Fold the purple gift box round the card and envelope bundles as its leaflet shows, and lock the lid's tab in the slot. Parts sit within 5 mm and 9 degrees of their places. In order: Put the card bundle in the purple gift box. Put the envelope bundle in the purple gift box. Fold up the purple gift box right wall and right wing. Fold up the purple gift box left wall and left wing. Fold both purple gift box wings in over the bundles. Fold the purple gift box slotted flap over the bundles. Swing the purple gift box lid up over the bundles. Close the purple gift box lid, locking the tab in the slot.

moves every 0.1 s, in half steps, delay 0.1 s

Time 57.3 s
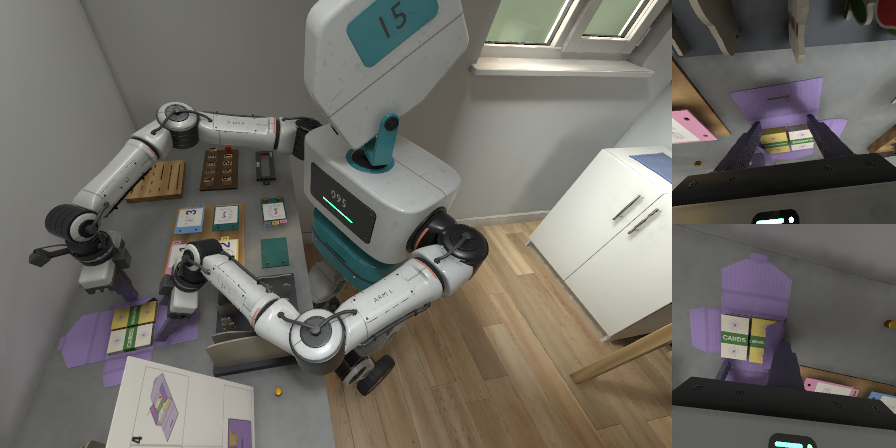C546 R389676347500600500472500596000e416597416 L409684336448584485527500404084e504621301

R514468439497500510500 L506492502e501488496
R519480420496500515500 L533488510e509486482
R523490409494500519500 L558492517
R526496405494500519500e534492427 L544508513
R524500405494500519500 L513520504
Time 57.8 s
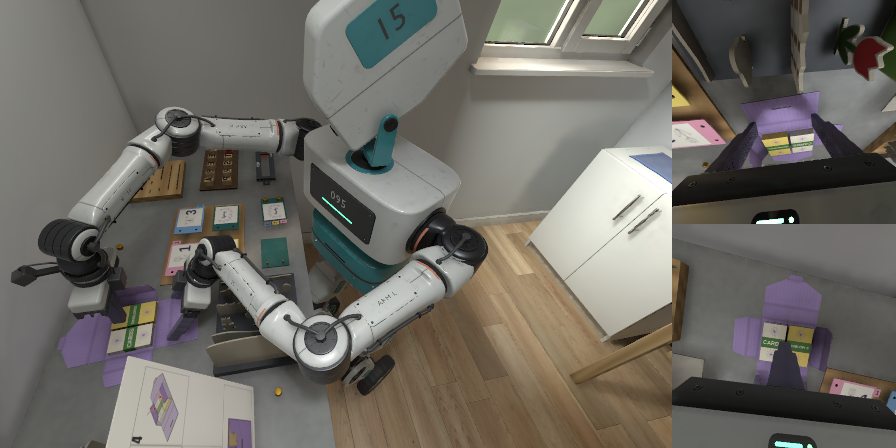C546 R394670327487599497472500596000e421593403 L417683338448584486526500404100e506619297

R523506407495500517500 L502524501501500498500
R524516411496500513500 L500526500
R521534421497500510500
R516550432
R510560451
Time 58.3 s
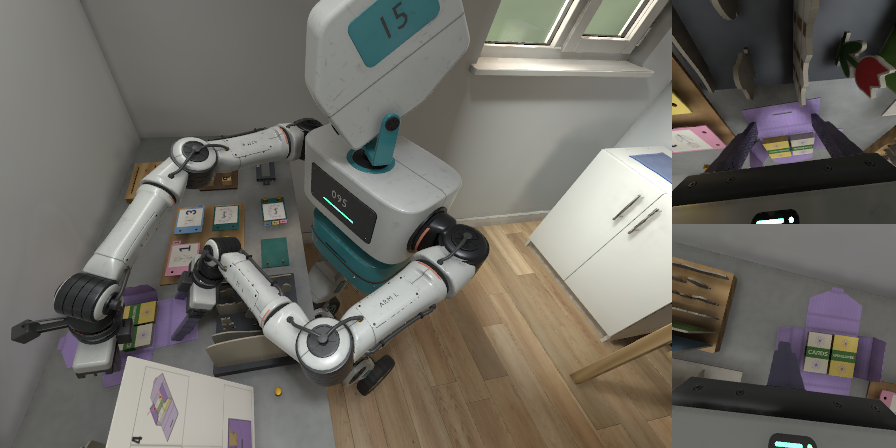C546 R401674303475597494472499596000e435598382 L418684339448584485527500404100e506620297

R507558471
R500546487 L500526500
R497532495
R499518498
hold
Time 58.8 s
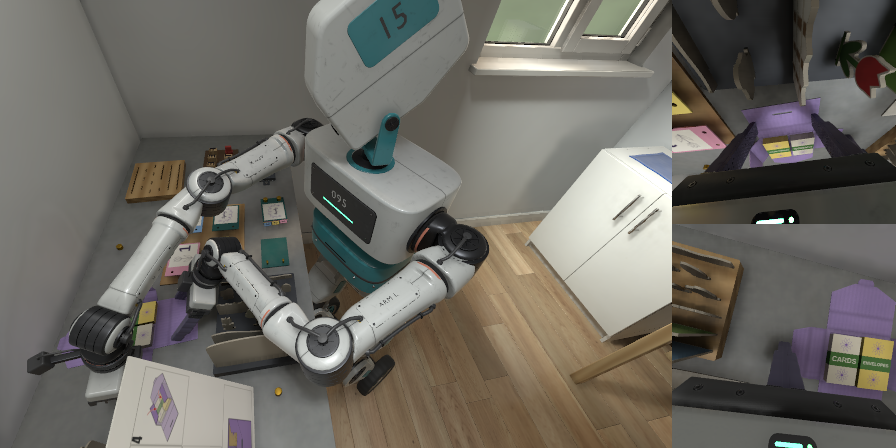C546 R403685298475597494472499596000e443609373 L418684339448584485527500404100e506620297

hold
R495508503498500499500
R494508507
R491506508
R491506510
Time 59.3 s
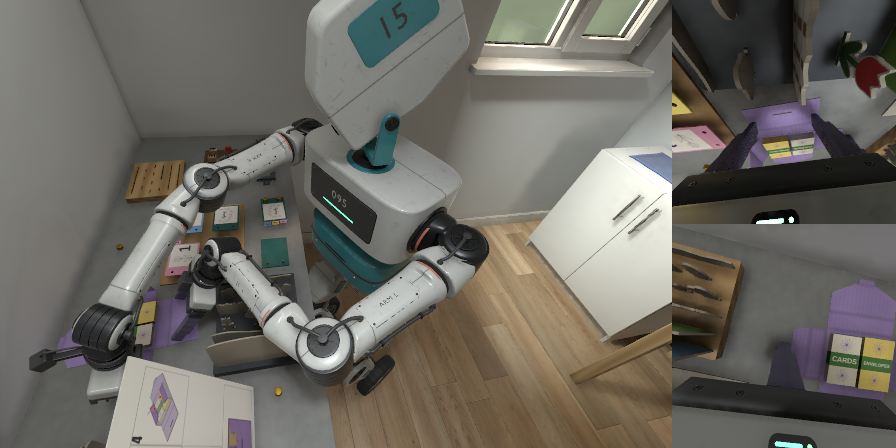C546 R403685298474596492472501596000e441608374 L418684339448584485527500404100e506620297

R493500508
R494494507
R496494499
R497500495
R499508496
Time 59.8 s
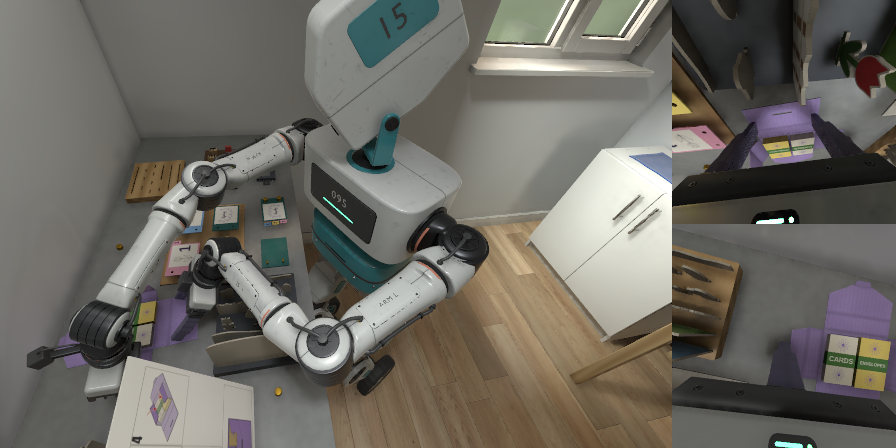C546 R402684299474596492472500596000e440607375 L418684339448584485526500404100e506620297

R500514500
R496510505
R494504507
R493494508
R494482507
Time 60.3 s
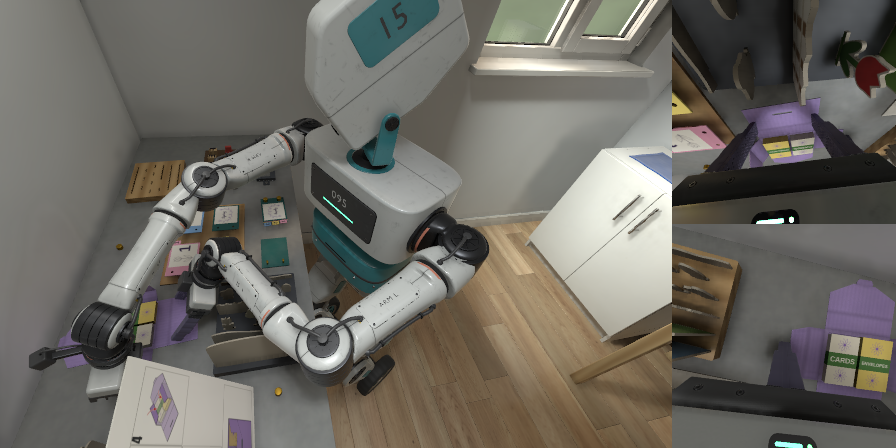C546 R402685299475596492472500596000e440607375 L418684339448584485526500404100e506620297

R492476512
R491476516
R491480522
R490484526
R488490526
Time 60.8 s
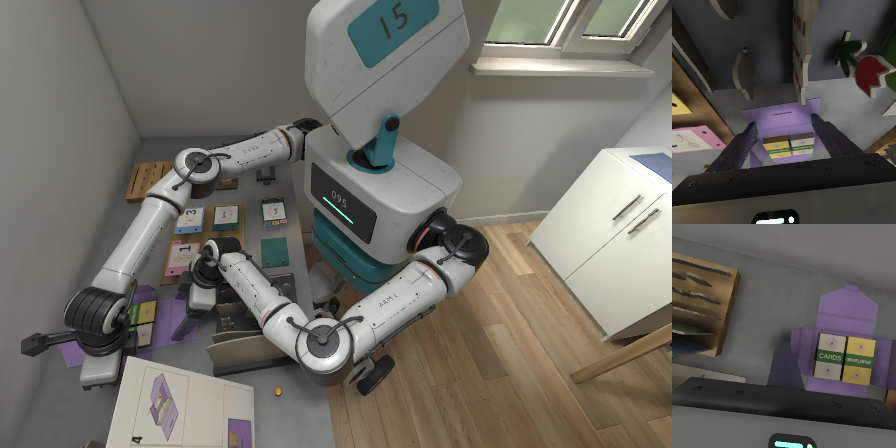C546 R401679302474596492472501596000e436602379 L418684339448584486526500404100e506620297

R489494524
R491498516
hold
hold
hold
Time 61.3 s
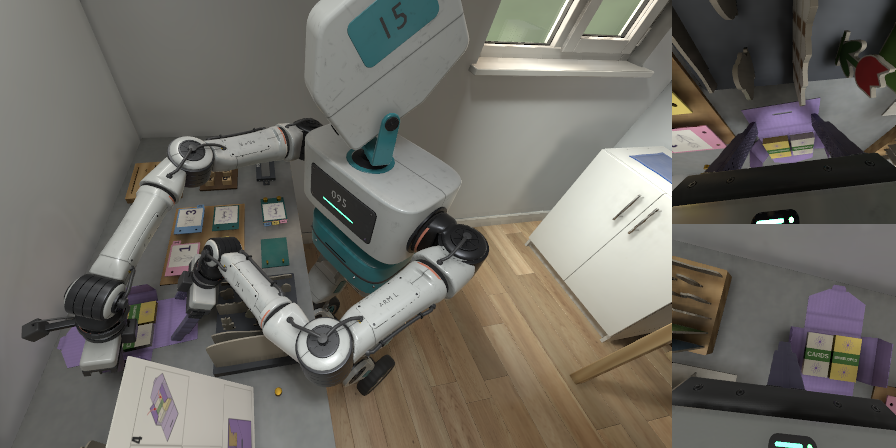C546 R400677307475596492472500596000e432599384 L418684339448584486526500404100e506620297

hold
hold
R499504498
hold
hold
hold
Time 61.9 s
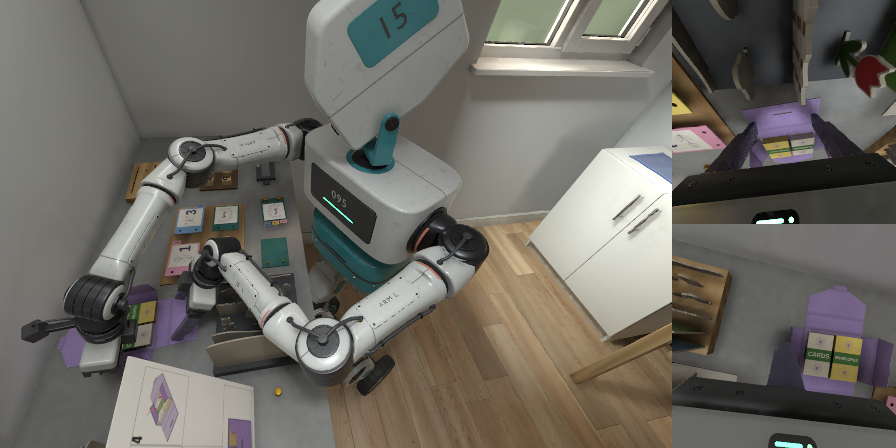C546 R400677306474596493472500596000e433599384 L418684339448584486526500404100e506620297

R500520494
R501538490
R500544494
R498538501
R496524505
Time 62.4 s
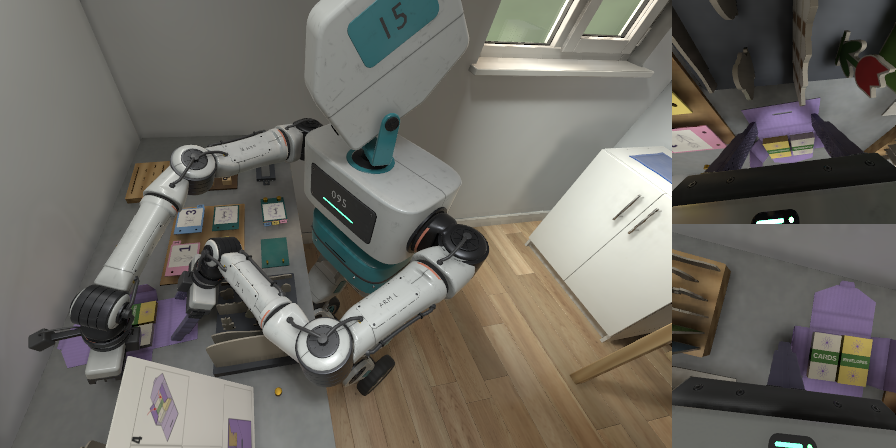C546 R400683305475596493472500596000e434603382 L418684339448584486526500404100e506620297

R493510508
R494496507
R494490507
R494484507
R493484510
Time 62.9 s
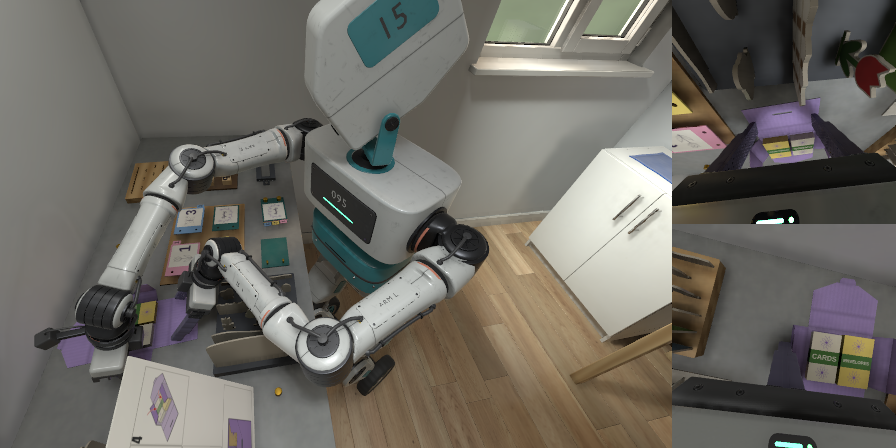C546 R400684307475596492472500596000e432602383 L418684339448584486526500404100e506620297

R492484514
R488486519
R487494523
R484500525
R486506525
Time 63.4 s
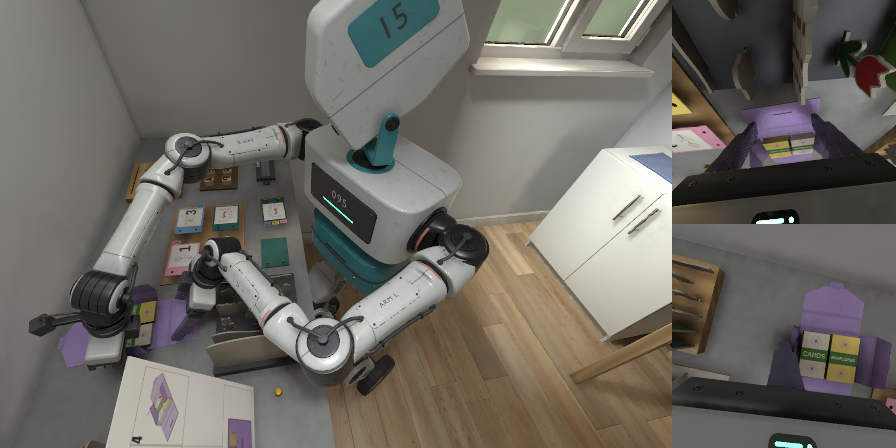C546 R398679310475596492472501596000e429598388 L418684339447584486526500403100e506620297

R490506520
R495502511
R495496503502500499540
R497478497502500499540
R495460496502500499540
